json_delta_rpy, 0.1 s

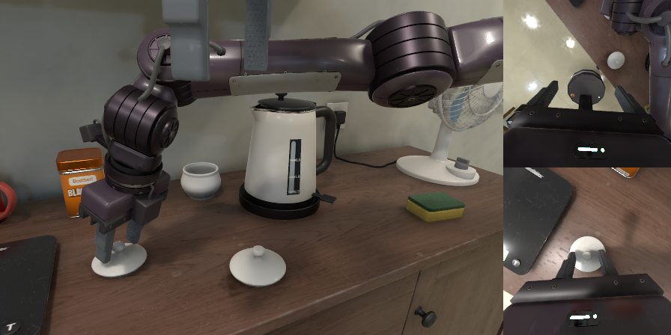R 723 -50 838, 34 -5 -94, -14 -99 0, 44. L 511 32 1110, 0 0 -100, 0 -100 0, 110. Camera 419 256 1117, 29 -89 -36, -95 -32 4

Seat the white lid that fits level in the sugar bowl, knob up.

{"right": {"grip": 0.03}}
